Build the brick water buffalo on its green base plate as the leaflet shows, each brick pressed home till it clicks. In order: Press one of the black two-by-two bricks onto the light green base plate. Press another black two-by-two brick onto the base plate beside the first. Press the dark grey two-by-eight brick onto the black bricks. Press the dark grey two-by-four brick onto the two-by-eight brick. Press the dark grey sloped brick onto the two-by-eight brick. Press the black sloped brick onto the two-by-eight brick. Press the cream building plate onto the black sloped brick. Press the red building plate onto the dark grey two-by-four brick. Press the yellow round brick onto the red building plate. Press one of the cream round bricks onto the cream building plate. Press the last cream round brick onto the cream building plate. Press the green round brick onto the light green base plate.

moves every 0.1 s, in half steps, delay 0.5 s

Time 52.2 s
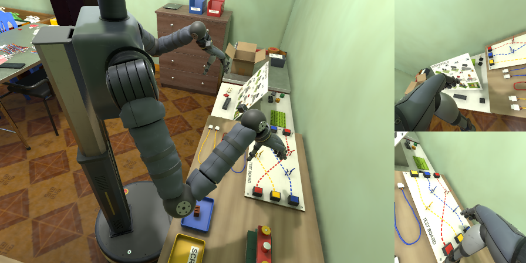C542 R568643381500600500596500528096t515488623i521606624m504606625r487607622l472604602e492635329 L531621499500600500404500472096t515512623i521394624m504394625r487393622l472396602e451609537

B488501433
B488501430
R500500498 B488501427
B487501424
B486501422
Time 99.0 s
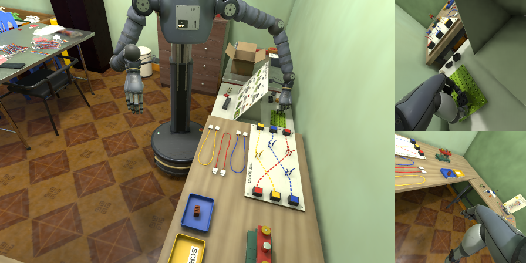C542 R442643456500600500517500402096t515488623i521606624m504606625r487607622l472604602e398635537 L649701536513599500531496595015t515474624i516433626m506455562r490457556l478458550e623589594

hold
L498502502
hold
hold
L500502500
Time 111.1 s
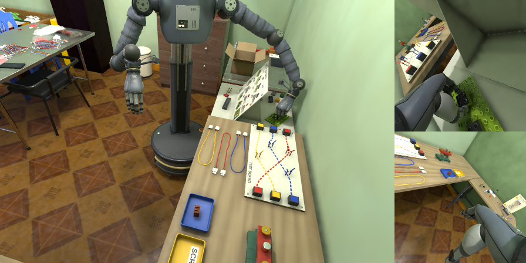C542 R442643456500600500517500402096t515488623i521606624m504606625r487607622l472604602e398635537 L641700522505600506572493569016t515474624i515433625m507455563r489458556l478458551e620598577

L500504498
L500504498
L500504500
L500504500
hold
L500502500
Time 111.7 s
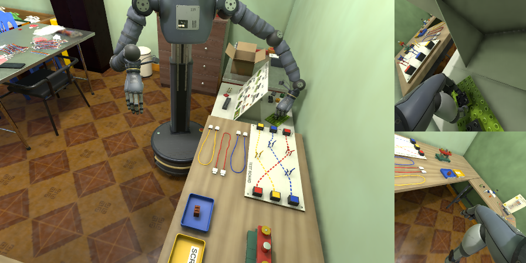C542 R442643456500600500517500402096t515488623i521606624m504606625r487607622l472604602e398635537 L642701522504600506573493568016t515474624i515433625m507455563r489458556l478458551e619599576

hold
hold
L500502502
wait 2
Lt501481495i503518495r500499500
Lt503471490i505528490m500500501
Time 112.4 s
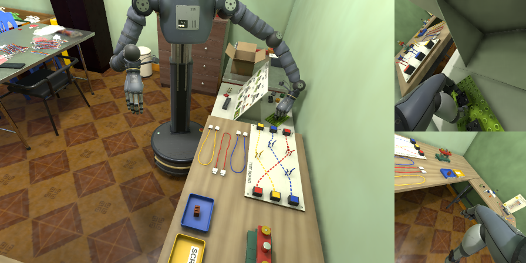C542 R442643456500600500517500402096t515488623i521606624m504606625r487607622l472604602e398635537 L642702522504600506573493568016t515474624i515433625m507455563r489458556l478458551e619601575

L500506500t504467487i506531487
L500510500i505532487
L498514500m500500499
L498518500
L498520502
L498522502
hold
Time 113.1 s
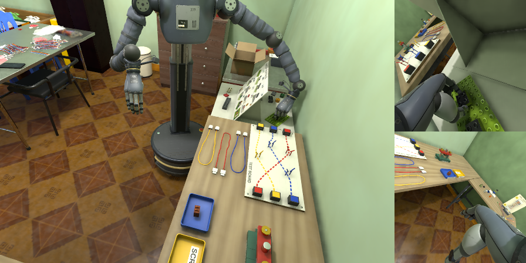C542 R442643456500600500517500402096t515488623i521606624m504606625r487607622l472604602e398635537 L642702522504600506573493568014t515473624i515433625m507455563r490457556l478458551e618601574

hold
hold
hold
hold
L498510502
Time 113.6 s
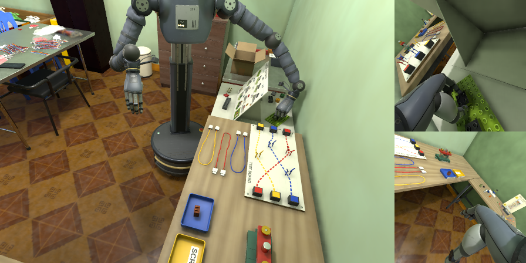C542 R441643456500600500517500402096t515488623i521606624m504606625r487607622l472604602e398635537 L642703522504600505573494568014t515474624i516434625m507455562r490457556l478458551e618602573

L500500502
L502500500502496500500
L502500498500492500500
L504500498500488498500
L506500495500488500500t504468488i504532486
L506500495500490500500
L502500496500492500500
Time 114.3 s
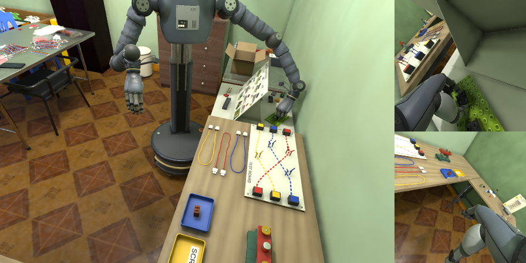C542 R442643456500600500517500402096t515488623i521606624m504606625r487607622l472604602e398635537 L642702522504600506573493568014t515474624i517434625m507455562r490457556l478458551e618601574

hold
hold
hold
hold
Lt504472490i504528489
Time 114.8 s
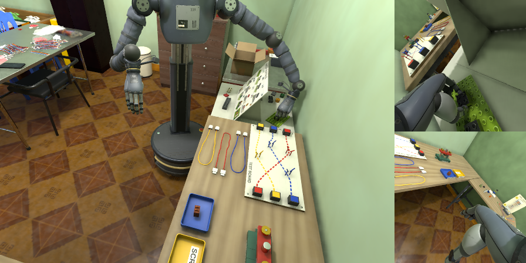C542 R442643456500600500517500402096t515488623i521606624m504606625r487607622l472604602e398635537 L643702521503600506566493574015t514474624i516434625m507455562r490457556l478458551e619601575

Lt502480494i502520493
Lt501493499i501507499
Lt500501500i501499500
Lt500502500i501498500
Lt500502500i500497500
Lt500503500i500496500
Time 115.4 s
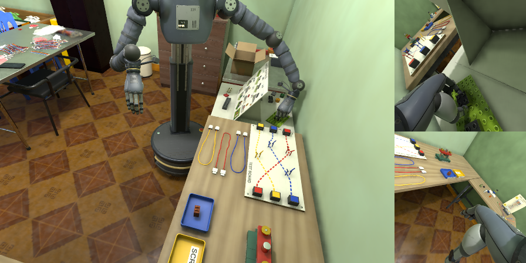C542 R442643456500600500517500402096t515488623i521606624m504606625r487607622l472604602e398635537 L643702521503600506566493575015t515474624i515434625m507455562r490457556l478458551e619601576

Lt500505500i499493500m500501505r500502503l501502502
Lt500503500i499493500m500501506r500501503l500501503
Li499494500m500500507r500502507l501502506
Lm500500506l500501503
Li500501500m500500505r500500504l501502503
Li500503500r500500502l501501503
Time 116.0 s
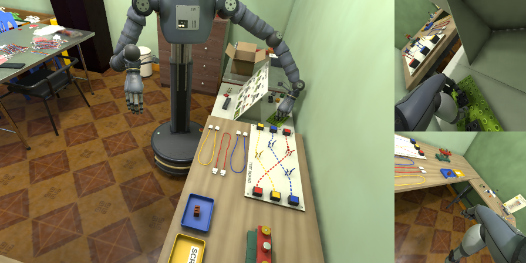C542 R442643456500600500517500402096t515488623i521606624m504606625r487607622l472604602e398635537 L643702521503600506566493575020t514478624i516431625m507455562r490457556l478458551e619601576

Lm500500502r500500502
hold
Lr500500501
L500498500
L500490502
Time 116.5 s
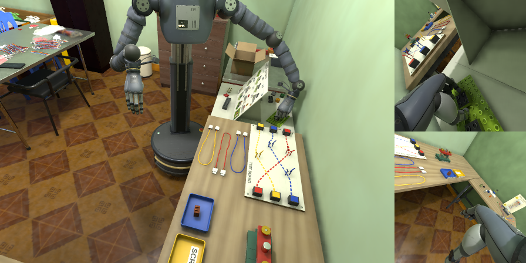C542 R442643456500600500517500402096t515488623i521606624m504606625r487607622l472604602e398635537 L643702521504600506566493575026t514481624i515424625m507456573r490459564l478461557e619601576

L500482502
L500476500
L500474500t501496500i500504500
L500476502t501495500
L498484502i500504500
Lt500496500i500504500
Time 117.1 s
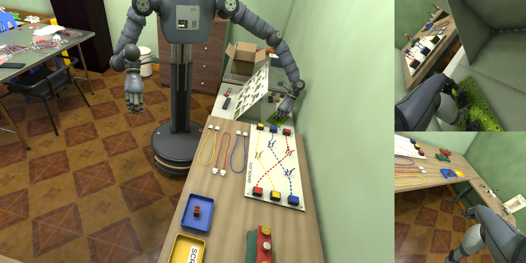C542 R442643456500600500517500402096t515488623i521606624m504606625r487607622l472604602e398635537 L643701521504600506566493575025t514481624i515426625m507456574r490459566l479462559e619600576

Lt500496500i500504500
Li500504500
L500502502t500496500i500504500
L500504502t500496500i500504500
L498504500t500496500i500505500
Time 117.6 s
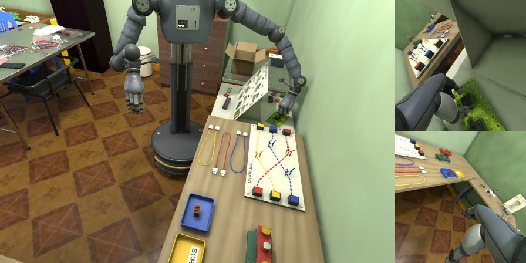C542 R442643456500600500517500402096t515488623i521606624m504606625r487607622l472604602e398635537 L643696521504600506566493575018t515476624i515430625m507456574r490459566l479462559e622594579

L498504500t500496500i501505500
L500504500t500496500i501505500
L500504500t500496500i501505500
L500504500t500496500i500505500
L500508500t499496500i500505500
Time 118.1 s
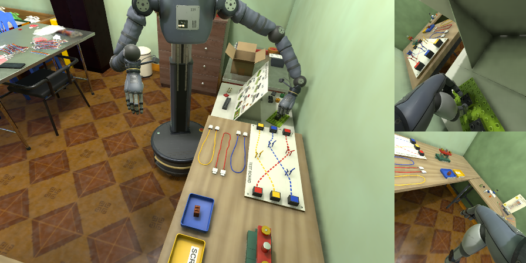C542 R442643456500600500517500402096t515488623i521606624m504606625r487607622l472604602e398635537 L643696522504600506566493575008t515470624i515437625m507456574r490459566l479462559e622595579

L500512500t499496500i500505500
L500514502t500496500i501505500
L502520504t500496500
L502524504t500495500
L502528504t501494498i501505498
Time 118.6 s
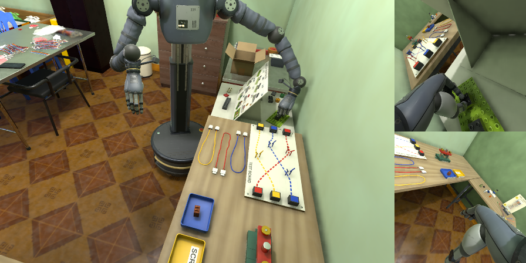C542 R442643456500600500517500402096t515488623i521606624m504606625r487607622l472604602e398635537 L643698522503600506566493575000t515464624i516445626m507456574r490459566l479462559e621596579

L502530504t501488496i502511496m500500497r500500498l500499498
Lt501488496i502512496r500500497l501500497
L500522502t500493498i501506498m500500497l500499498
L500516504i500505498m500500498r500500498
L500506504t499498499i499499500m499500500r500500499
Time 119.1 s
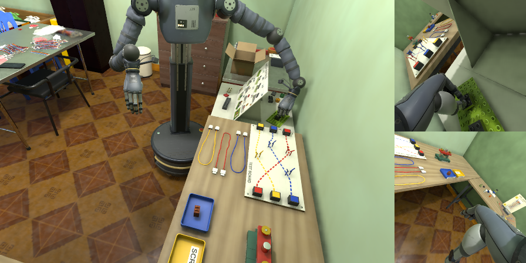C542 R441643456500600500517500402096t515488623i521606624m504606625r487607622l472604602e397635537 L642698521504600505565494576000t515460625i517449626m507456574r490459566l479462559e620597578

L500498504t499508500i498489501m500500502r500500502l500500502
L502488502t500515500i498484500m500500504l501501502
L500482502t500514500i498479501l501501502
L500480500i499488500r500500502l500500502
L498486500i500496500
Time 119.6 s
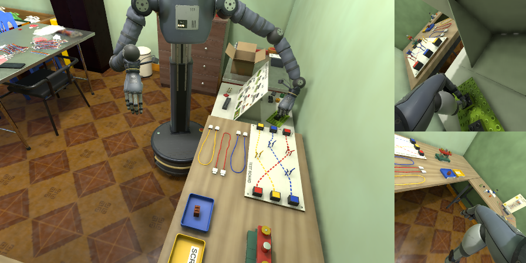C542 R441644456500600500517500402096t515488623i521606624m504606625r487607622l472604602e398635537 L643698521504600506565493575000t516460625i517450625m507456570r490459563l479460556e621597578

L500490500
hold
hold
hold
L498480500500498500500
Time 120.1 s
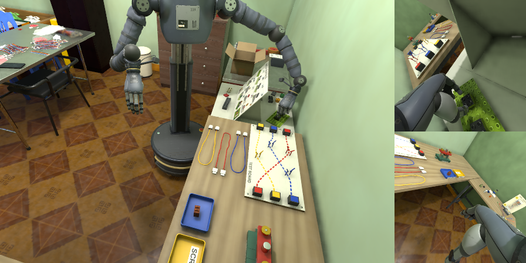C542 R442643456500600500517500402096t515488623i521606624m504606625r487607622l472604602e398635537 L643695522504600506566493575017t515475624i515430626m507456574r490459566l479461559e622594580

L498456500
L500428504
L497408506t500503500i500497500
L491394509498506498500t500507500i500494500
L485390514498510500500t500506500
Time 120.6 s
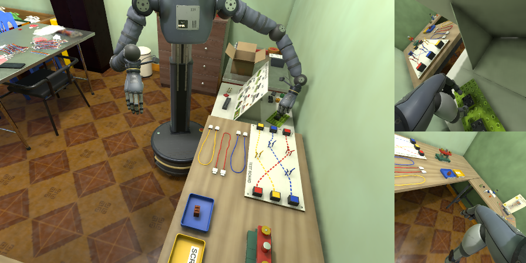C542 R442643456500600500517500402096t515488623i521606624m504606625r487607622l472604602e398635537 L643694522503600506565493575017t515475624i515431626m507456574r490459566l478461560e622593580

L480390516498516500500
L476392521498522500500
L470396523498528500500
L464400526500534502500
L459412528500538502500
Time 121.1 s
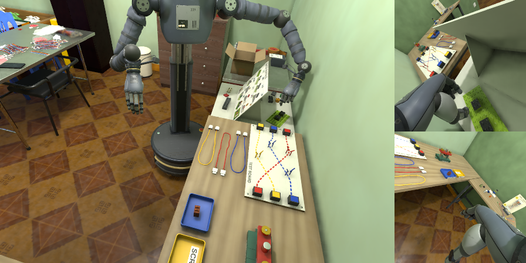C542 R442643456500600500517500402096t515488623i521606624m504606625r487607622l472604602e398635537 L641668524505600505567493573025t515481624i515426626m506456574r490459566l478461560e626572591

L456426527498538500500
L454442525498538500500
L450452525500540500500
L447466528500540502500
L442476526500538502500e492488519
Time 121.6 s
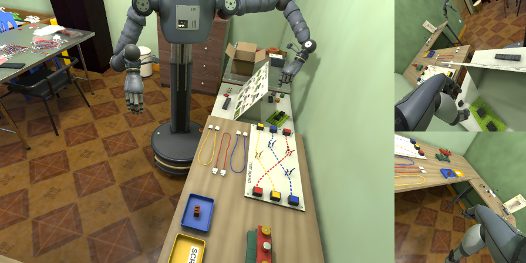C542 R442643456500600500517500402096t515488623i521606624m504606625r487607622l472604602e398635537 L632641530506600502585494553027t515482624i515425626m506456574r490459566l478461560e624553601

L434490527500538500500
L429500529502538500500
L421516532504538500500
L415532533506536497500
L411548533508532497500
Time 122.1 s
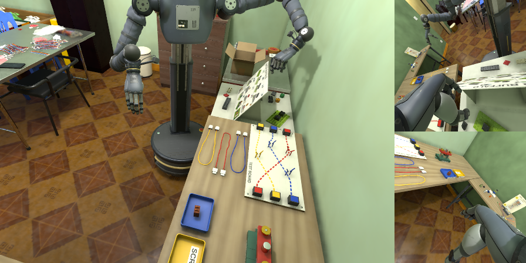C542 R442643456500600500517500402096t515488623i521606624m504606625r487607622l472604602e398635537 L620630536506600499597494523027t515482624i515425626m506456574r490459566l478461560e622546605

L413558533510526495500
L417568533510520495500
L421574532511516493500
L427580532513512493500
L433584529513508493500
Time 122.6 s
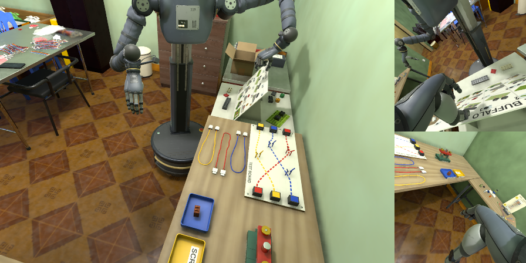C542 R442643456500600500517500402096t515488623i521606624m504606625r487607622l472604602e398635537 L600634544508600499599492489027t515482624i515425626m506456574r490459566l478461560e621544606

L439590528511504491500
L445594528511502491500
L454598525511502491500
L462600520511502491500
L471596515509502493500
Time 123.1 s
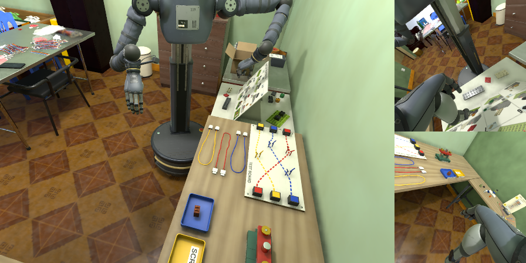C542 R442643456500600500517500402096t515488623i521606624m504606625r487607622l472604602e398635537 L579653553515599508595488472027t515482624i515425626m506456574r490459566l478461560e626558597

L483584510506504495500
L492562505e484544484
L496542502500502498500
L498526500
L498516502500502500500
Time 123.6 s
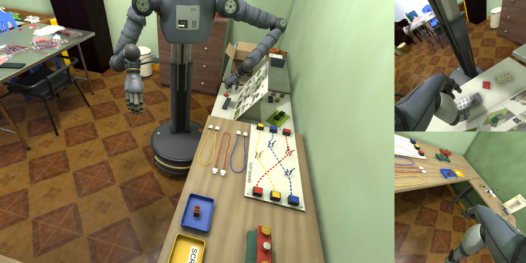C542 R442643456500600500517500402096t515488623i521606624m504606625r487607622l472604602e398635537 L566682560524595519593483468027t515482624i515425626m506456574r490459566l478461560e623591587

L500508500
hold
hold
hold
L500512500
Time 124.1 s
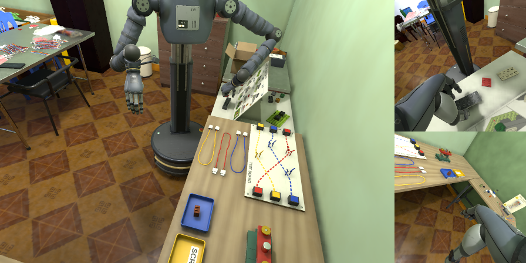C542 R442643456500600500517500402096t515488623i521606624m504606625r487607622l472604602e398635537 L565693561525595520592482465027t515482624i515425626m506456574r490459566l478461560e620599585

L500528498
L500538498
L500540498500498500500
L500532498
L498524498
L500516500
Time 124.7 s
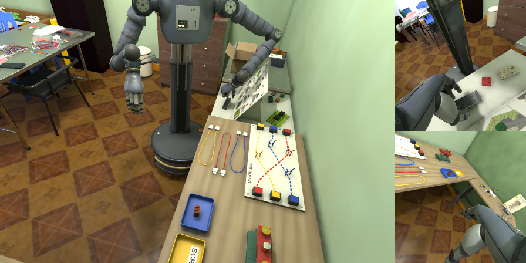C542 R442643456500600500517500402096t515488623i521606624m504606625r487607622l472604602e398635537 L565694561526595520592482465027t515482624i515425626m506456574r490459566l478461560e620600585

L500510500
L500504500
hold
Li499498500
hold
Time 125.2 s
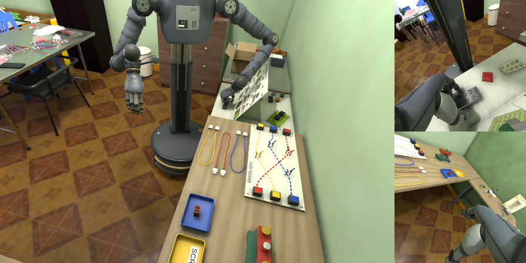C542 R442643456500600500517500402096t515488623i521606624m504606625r487607622l472604602e398635537 L565703561525595520592483466027t515482624i515425626m506456574r490459566l478461560e617605584

Lt500495500i499504500
Lt500488500i500511500
Lt500495499i500505499r500500499l501500499
Lt501490498i501510498m500500497r500500497l501500497
Lt501485496i502515496
Lm500500497r500500497l501500497
Lt501488497i502512497m500500497r500500497l501500497
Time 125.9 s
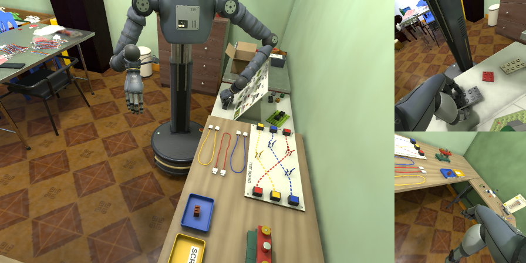C542 R442643456500600500517500402096t515488623i521606624m504606625r487607622l472604602e398635537 L564704561525595520592483466019t515477624i515429626m506456574r490459566l478461560e616606584

Lt501493499i501507499m500500497
Lt500495499i500505499m500500497r500500497l500500498
Lm500500497l500500498
Lt500494499m500500497r500499497l500499498
L500498500m500500497
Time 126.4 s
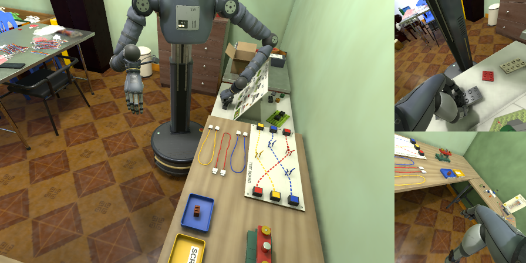C542 R442643456500600500517500402096t515488623i521606624m504606625r487607622l472604602e398635537 L565704561525595520592483466015t515474624i515432625m507456571r490460563l479461556e616606584

L500484500l500499499
L502462498r499499499l500499499
L508436495
L514418495502502502500
L523406492t501493499i501507499r500499500
